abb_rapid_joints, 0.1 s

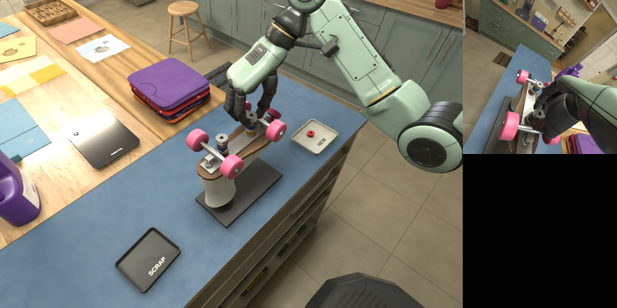R joints -1 24 99 36 -107 -57, 605 130 264, 1 -1 -100, 28 96 -1, 16, tips 20 38 148, 30 74 149, 8 74 149, -13 52 67. Torso joints 840. Camera 269 484 704, 49 -42 -76, -68 -74 -3
MoveAbsJ [-0.9,24.2,99.0,36.4,-106.7,-56.9], vmax, fine, tool0;
g_MoveTo 16.3;
Set_thumb [20.0,38.4,148.0];
Set_index [30.3,74.0,149.1];
Set_middle [7.9,73.6,149.2];
Set_ring [-13.5,51.6,67.2];
Set_torso [839.8];

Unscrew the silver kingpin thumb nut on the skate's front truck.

MoveAbsJ [-0.8,27.7,93.2,40.1,-111.4,-66.6], vmax, fine, tool0;
g_MoveTo 2.8;
Set_thumb [20.0,37.4,148.0];
Set_index [31.3,74.0,149.1];
Set_middle [7.9,74.6,149.2];
Set_ring [-13.4,51.7,67.1];
